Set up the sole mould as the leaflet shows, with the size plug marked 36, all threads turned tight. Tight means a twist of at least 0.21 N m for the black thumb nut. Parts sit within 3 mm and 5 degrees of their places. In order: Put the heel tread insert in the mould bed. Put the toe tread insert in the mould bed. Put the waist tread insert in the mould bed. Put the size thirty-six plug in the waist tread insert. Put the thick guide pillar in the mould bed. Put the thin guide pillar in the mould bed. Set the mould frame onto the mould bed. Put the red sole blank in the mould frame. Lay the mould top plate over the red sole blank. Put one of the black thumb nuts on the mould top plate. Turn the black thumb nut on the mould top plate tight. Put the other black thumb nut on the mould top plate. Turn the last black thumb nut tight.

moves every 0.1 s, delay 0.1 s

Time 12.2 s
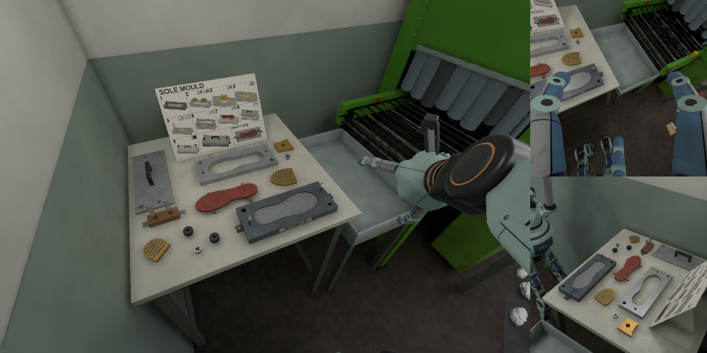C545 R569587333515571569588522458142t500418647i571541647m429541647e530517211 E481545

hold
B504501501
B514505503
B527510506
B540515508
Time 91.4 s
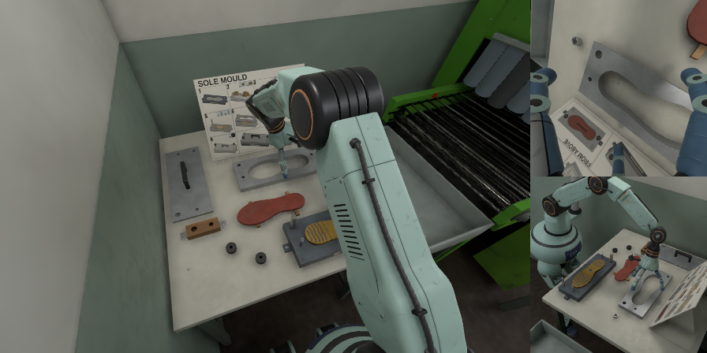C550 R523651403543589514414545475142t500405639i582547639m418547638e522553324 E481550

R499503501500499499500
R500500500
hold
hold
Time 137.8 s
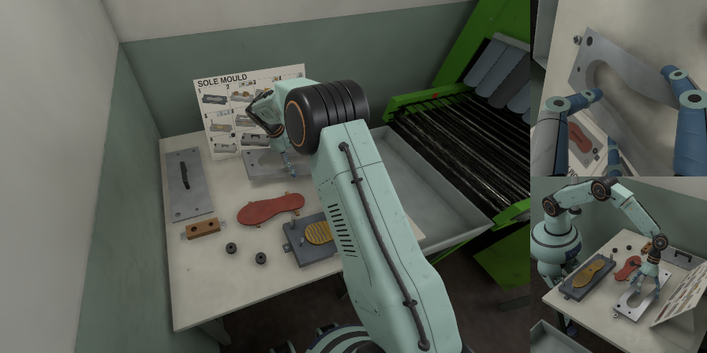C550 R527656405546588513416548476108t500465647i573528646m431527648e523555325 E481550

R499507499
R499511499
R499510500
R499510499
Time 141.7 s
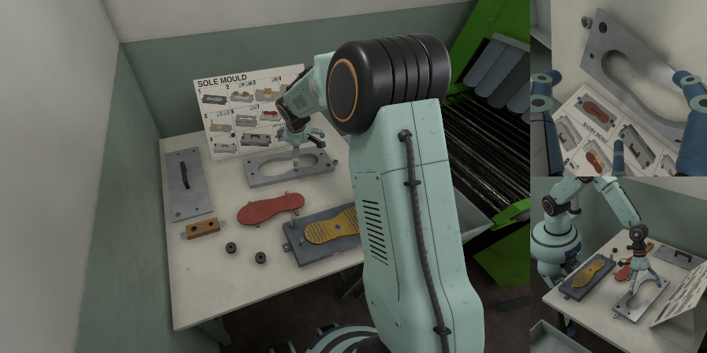C549 R531645407519591537409531472142t500410641i575543642m426543643e533537315 E481550

R498516501486512476500t500495498i507504496m491505495
R497516500489511478500i509505495
R498514499493508483500
R499508498497505491500
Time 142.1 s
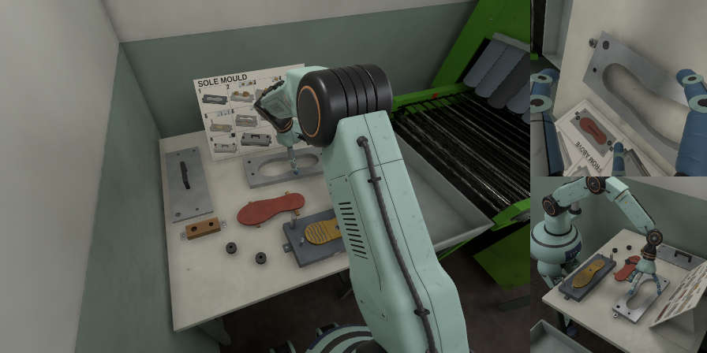C550 R532650406549585518418552477142t500406639i581546639m419547640e524553324 E481550

R499503499
R500500500500500499500
R501500500
hold
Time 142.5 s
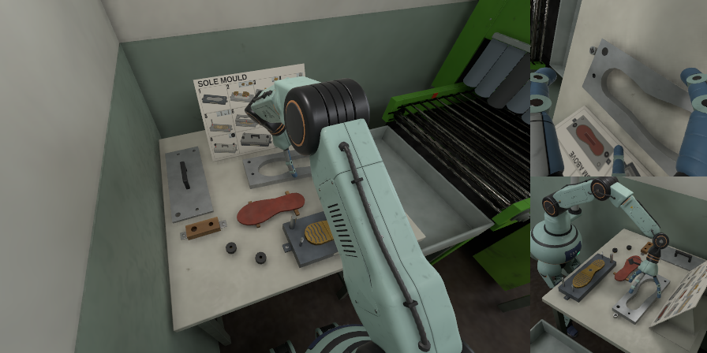C549 R532651406554583515420556479142t500405639i582547639m418548639e523555325 E481550

hold
hold
R500509500
R500517501
R500520501
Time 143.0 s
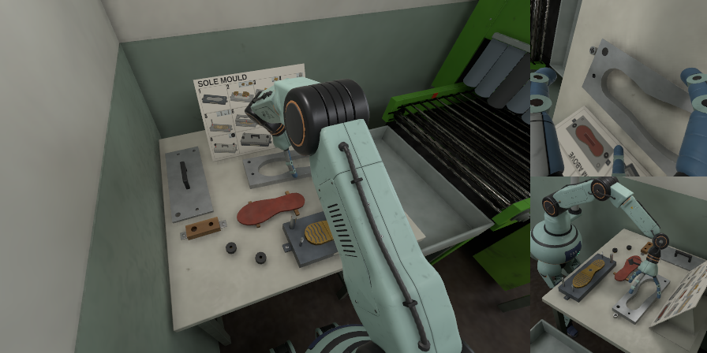C549 R532654406554583515420556479142t500405639i582547639m418548639e522557327 E481550

R500519500
R500516499
R500511500
R500507500
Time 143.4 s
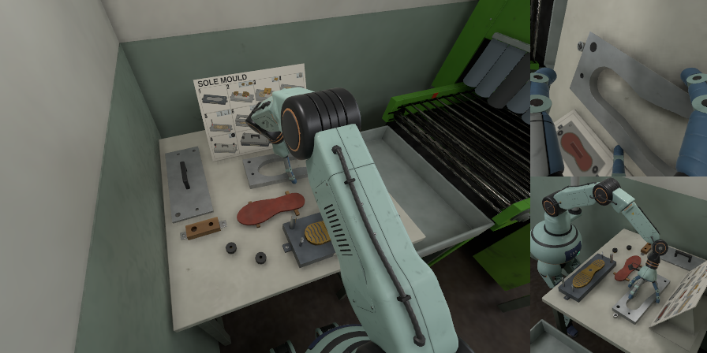C549 R532661406554583514420556479142t500405639i582547639m418548639e522560328 E481550

R500503500
hold
Ri499502500
hold
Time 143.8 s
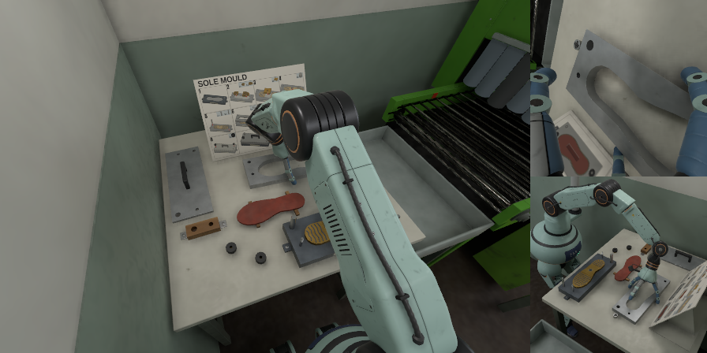C549 R532662406554583514420556478142t500405639i583546638m417547638e522561329 E481550

hold
R500501500t500513508i490496507m511494508
R500500500
Rt500512506i489495508m512494507
R501501501t500508502i487494506m513493504
Rt500506500i485494504m502500500
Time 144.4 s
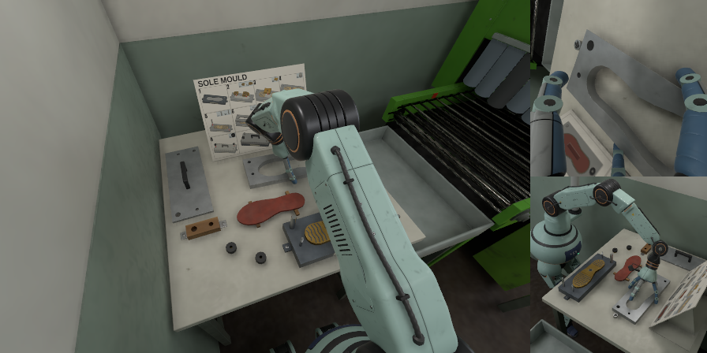C549 R531662406554583514420555478142t500419647i579543643m425543644e522561328 E481550

Rt500503500i485494503m499502500
Rt500502500i501504499m498503500
Rt500503500m498503499
Rt500508500m500501499
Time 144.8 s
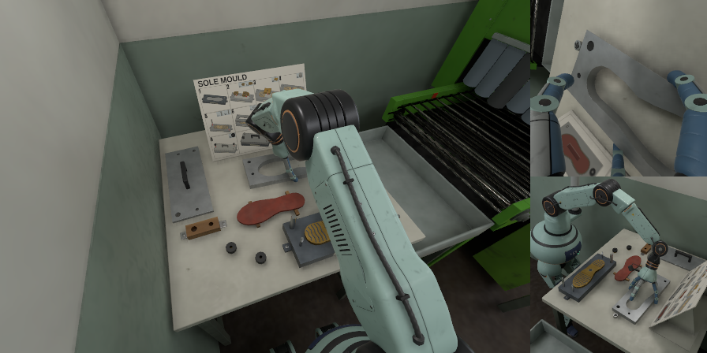C549 R532662406554583514420556478142t500424647i574540644m423544643e522561329 E481550

R499502500t500509500i502504499
R498503499t500507500
Rt500505500
R498503499
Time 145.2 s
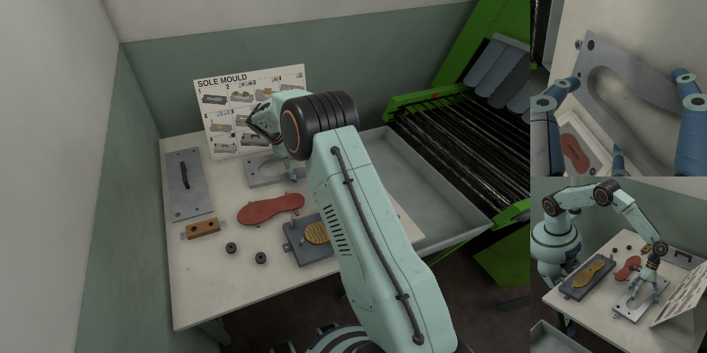C549 R531662406554583514420556478142t500434647i576540644m423544643e521561328 E481550

Rt500503500m500501500
R498504499
Rt500502500
R498504499
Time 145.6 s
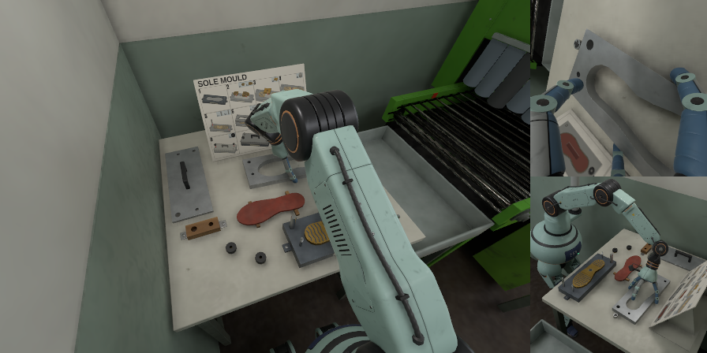C549 R531662406554583514420556478142t500437647i576538644m422543643e521561328 E481550

R498505499t500498500i498505500m501502500
R497505499t500498501i488499504m512496505
Rt500511502i471490508m528487509
R498505500t500526500i454481506m545478508
